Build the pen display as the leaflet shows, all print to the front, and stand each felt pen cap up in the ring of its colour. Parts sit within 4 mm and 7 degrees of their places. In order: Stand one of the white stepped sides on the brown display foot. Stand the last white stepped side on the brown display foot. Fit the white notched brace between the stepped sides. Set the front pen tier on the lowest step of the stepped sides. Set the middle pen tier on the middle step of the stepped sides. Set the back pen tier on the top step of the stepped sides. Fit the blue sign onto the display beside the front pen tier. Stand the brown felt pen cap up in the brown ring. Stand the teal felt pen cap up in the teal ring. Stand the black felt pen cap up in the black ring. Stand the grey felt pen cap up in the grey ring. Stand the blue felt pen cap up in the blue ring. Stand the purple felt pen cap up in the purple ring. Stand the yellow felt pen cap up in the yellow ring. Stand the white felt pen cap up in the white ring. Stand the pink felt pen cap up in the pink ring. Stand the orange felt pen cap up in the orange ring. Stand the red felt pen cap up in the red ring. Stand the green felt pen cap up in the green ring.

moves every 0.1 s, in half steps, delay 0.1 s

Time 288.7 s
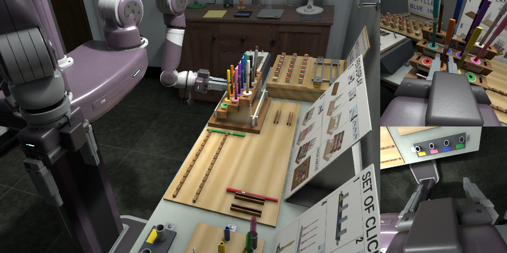C534 R442596350500600500467500406094e421481384 L523638517598518491491501400019e476561533

Re500500500 L456494483538510525500e483446507
Re500502500 L468494463555522537500e510420485
L480496454558534539500
L489498451551544536500
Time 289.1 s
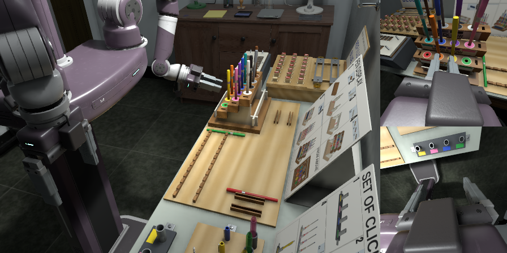C534 R441596350500600500467500406094e420481384 L515637513591540490478527406023e472550534

L494498452545552531500
L495498456540556527495
L495498458535560524500
L497498457533562522500
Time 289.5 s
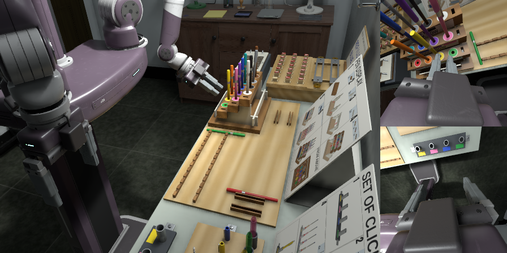C534 R442596350500600500467500406094e420481384 L514637503573563476440545434018e478534525

L498498459534560518500
L497498464534558512500
L498498469535554507500
L499498473538552502500
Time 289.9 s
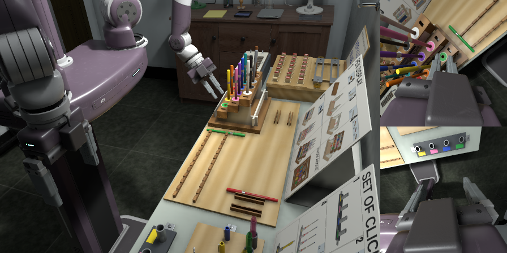C534 R442596350500600500467500406094e420481384 L513637495552578467415548478018e483523516

L500498475537552499500
L500498475535552499500
L500498475535552499500
L500498475534552497500
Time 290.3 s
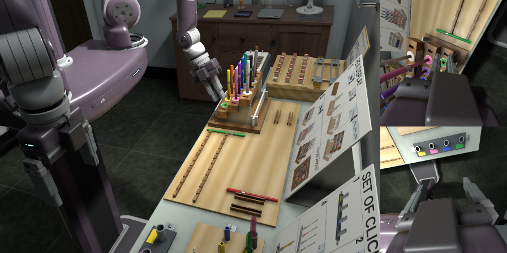C534 R442596350500600500467500406094e420481384 L513637490540587472415547525018e483518505

L502498475532552498500
L501498473531552498500
L503498472530552496500
L503498472530552496500e484498461
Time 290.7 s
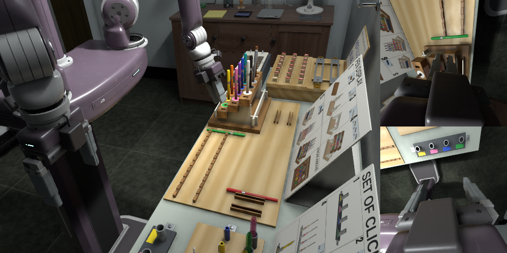C534 R442596350500600500467500406094e420481384 L514637484532593480434537565018e480516495

L503498470530552496500e490496463
Re499500502 L504498470528552497500e489500466
Re500498500 L504498468528552497500e481504468
Re501498498 L504498462526554497500e479508468
